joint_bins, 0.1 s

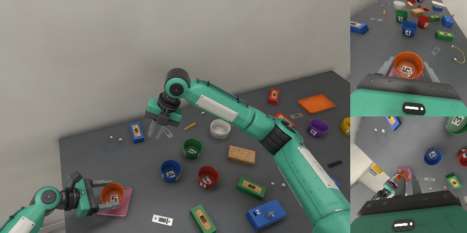R joints 79 22 -58 84 87 -97 89, 653 -43 229, 0 37 -93, -50 -80 -32, 17. L joints 67 53 -82 95 133 -49 105, 593 147 63, 0 -86 -50, -100 0 0, 77. Torso joints 624. Camera 165 141 853, 61 -33 -72, -44 -90 4

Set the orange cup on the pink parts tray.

128 128 128 128 128 128 128 40 127 128 128 127 128 128 127 154 128
